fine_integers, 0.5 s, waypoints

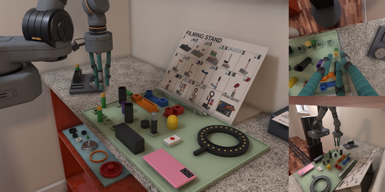R 404 63 991, 0 1 -100, -51 86 1, 30. Camera -2 -810 1386, 52 74 -43, 82 -57 -1
40409,6327,99061,-8234,30305,149,2998

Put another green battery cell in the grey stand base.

40354,6034,94429,-8165,30315,-11,2998
